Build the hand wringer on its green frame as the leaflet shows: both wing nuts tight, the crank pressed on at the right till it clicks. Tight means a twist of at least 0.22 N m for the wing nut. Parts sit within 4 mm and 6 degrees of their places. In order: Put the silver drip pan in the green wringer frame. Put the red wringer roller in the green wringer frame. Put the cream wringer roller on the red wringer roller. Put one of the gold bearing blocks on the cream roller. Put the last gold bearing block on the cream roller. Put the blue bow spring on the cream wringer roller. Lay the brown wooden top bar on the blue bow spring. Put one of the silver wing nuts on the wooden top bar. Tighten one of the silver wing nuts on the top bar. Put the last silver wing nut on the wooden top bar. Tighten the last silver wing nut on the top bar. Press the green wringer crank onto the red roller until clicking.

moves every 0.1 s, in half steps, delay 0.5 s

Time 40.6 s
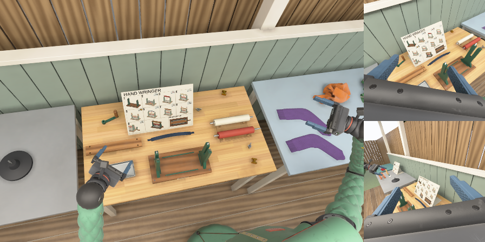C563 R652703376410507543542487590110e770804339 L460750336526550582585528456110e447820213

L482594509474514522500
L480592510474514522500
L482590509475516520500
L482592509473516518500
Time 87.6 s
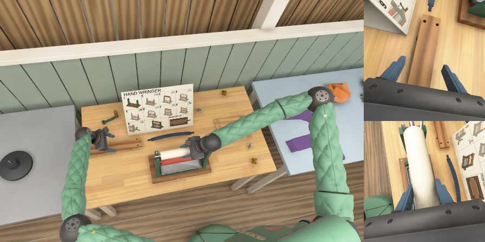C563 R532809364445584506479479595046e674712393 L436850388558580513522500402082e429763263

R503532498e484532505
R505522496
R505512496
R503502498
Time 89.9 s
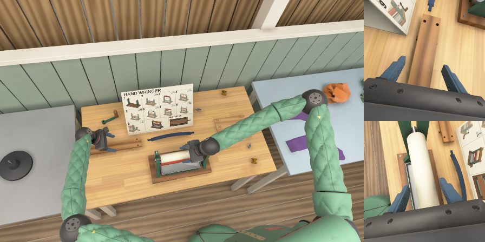C563 R534817363445583506479479596067e674719394 L436850388558580513522500402082e429763263

R603466509494508499500e604490475
R605488508494508499500e603508476
R606512506494508499500e601524477
R602530507494508499500e594534478
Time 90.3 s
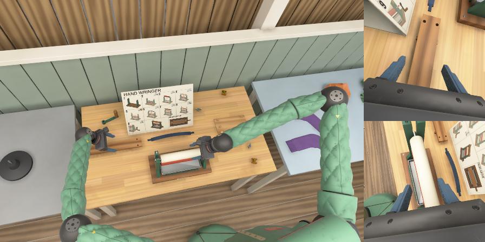C563 R547802363445583507484481597059e690707391 L436849388558580513522500402082e429763263

R599546507494508499500e588544477
R599554507494508499500e586548474
R595552505496508498500e586548471
R596554507496508498500e584548465
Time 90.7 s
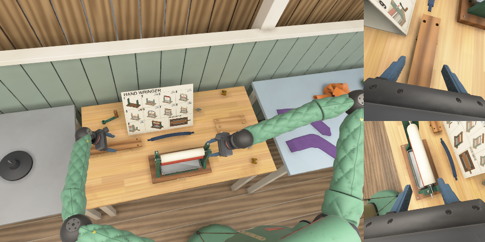C563 R568795365446584507490485598059e714704384 L436850388558580513522500402082e429763263

R595554508494508499500e581544460
R597554508496508501500e590564450
R595554505497508500500e590576446
R598556505496508498500e592584436
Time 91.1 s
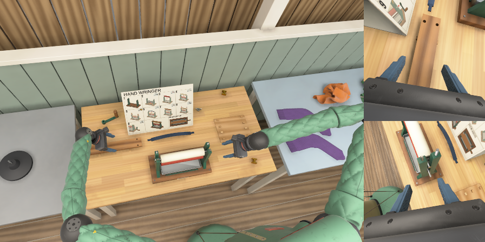C563 R589804366446584507495489599059e736712378 L436850388558580513522500402082e430763263

R595552508494508499500e587574430
R595552508496508501500e578550427
R596554507496508501500e574544423
R593554506496508498500e565548424
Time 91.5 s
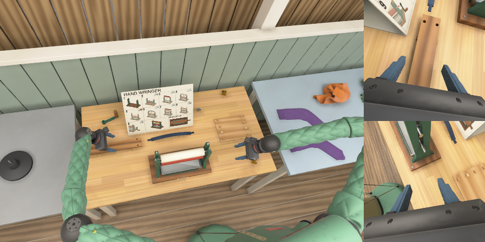C563 R609815368446584507501492600059e757723367 L436849388558580513522500402082e430763263

R596554507496508498500e557538423
R589556507496508501500e545522435
R575558508496508501500e530514454
R549556505e510522480
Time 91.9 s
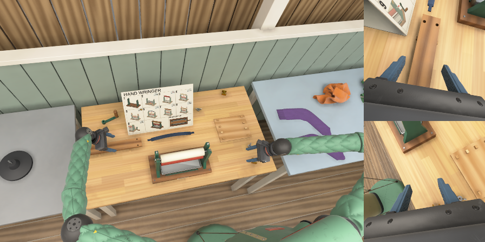C563 R630827370447584507507496600059e777739351 L436849388558580513522500402082e430763263

R520548503499502498500e496524505
R501532502e484516522
R497514500
hold
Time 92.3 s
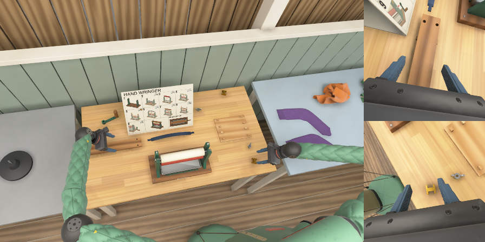C563 R649839371447585508513499599059e791747332 L436849388558580513522500402082e430763263

hold
hold
hold
hold
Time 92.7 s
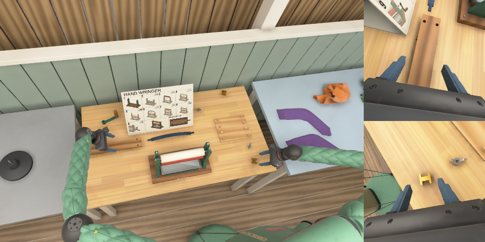C563 R655850372448585508515501599059e792751330 L436850388558580513522500402082e430763264

R499498498
R498498497
R499498498
hold
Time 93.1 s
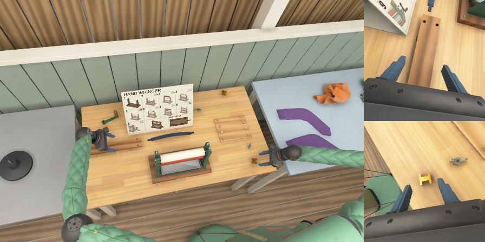C563 R655850372448585508515500599059e792751330 L436849388558580513522500402082e430763263

hold
R500512500
R497526500501502502500
R494534502
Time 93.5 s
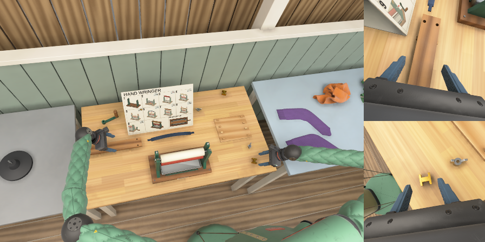C563 R655850372448585508515500599059e792751330 L436850388558580513522500402082e430763264

R494534502
R494528499
R496518498
R499508498
